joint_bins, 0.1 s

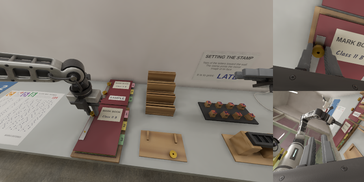R joints 112 84 -120 95 3 78 132, 390 -277 273, 3 100 0, 64 -2 -77, 13. L joints 108 53 -120 118 -87 71 -120, 385 218 55, 0 0 -100, -3 -100 0, 25. Torso joints 371. Base. Head 4 42. Camera 123 6 431, 74 5 -67, 7 -100 0

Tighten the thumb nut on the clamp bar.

128 128 128 128 128 128 128 31 127 128 129 129 127 129 113 0 128 128 128 128 128 128
